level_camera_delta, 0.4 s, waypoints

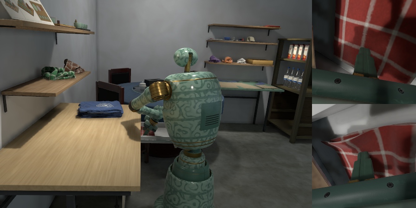R -64 763 1972, -53 85 -2, 85 53 4, 0. L -57 763 1828, -50 87 -2, 86 50 5, 0. Base. Camera 1397, 1 26 97, 100 -5 0

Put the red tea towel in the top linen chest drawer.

R503481501500500500500 L498504499500500500500 B500500500
